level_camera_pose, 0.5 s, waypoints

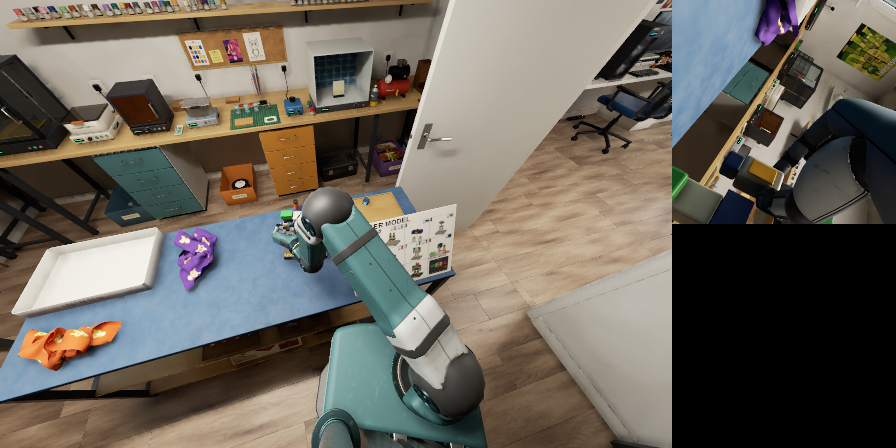R -201 721 531, -5 25 97, -100 -7 -3, 8, tips 16 31 124, 16 63 125, 7 45 63. Base. Head 7 53. Camera 1686, 0 80 60, 100 0 0
R450680383495525597400493497008t500500500i500500500m500500500 B500500500 E500500

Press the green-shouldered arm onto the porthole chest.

R450682383496525597400493497000t501511497i501489496
